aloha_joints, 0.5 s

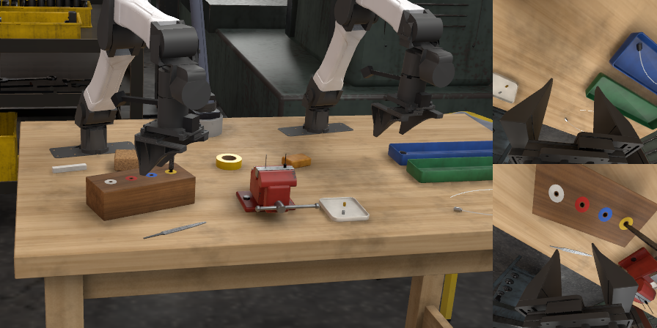R joints 5 37 58 83 91 -35, 460 -291 108, 3 -1 -100, -65 76 -3, 58. L joints -1 26 75 80 87 6, 400 292 109, -2 -6 -100, -13 99 -5, 75. Camera 1861 -760 678, -84 40 -35, 41 91 6
[-0.018, 0.460, 1.310, 1.397, 1.516, 0.112, 1.00, 0.093, 0.648, 1.013, 1.453, 1.587, -0.613, 0.77]

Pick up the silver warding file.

[-0.018, 0.460, 1.310, 1.397, 1.516, 0.112, 1.00, 0.112, 0.696, 0.967, 1.454, 1.594, -0.941, 0.67]
